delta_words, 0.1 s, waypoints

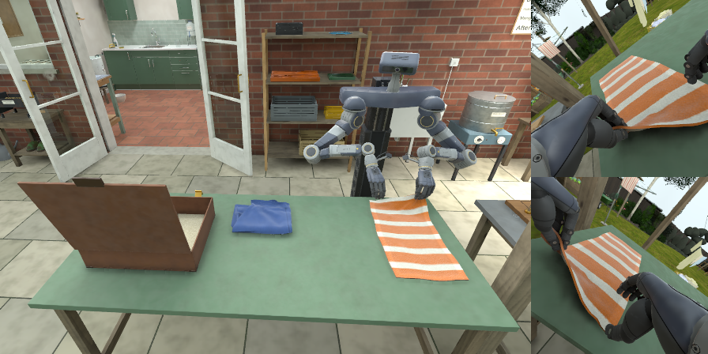R 581 876 1257, 11 98 -15, 4 -16 -99, 60, tips 15 9 124, 21 84 126, 4 84 125, -13 84 122, -28 87 109. L 760 867 1209, -12 99 -12, 17 14 98, 0, tips 16 -40 125, 21 -52 126, 5 -51 126, -13 -47 122, -27 -49 110. Base. Camera 1744, -1 52 85, 100 2 0

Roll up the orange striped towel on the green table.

R tipaway 0 open 1t500500500i500500500m500500500r500500500l500500500 L left 1 up 17 near 13 tipnear 1t504465483i498519491m500510495r500500500l500500500 B500500500
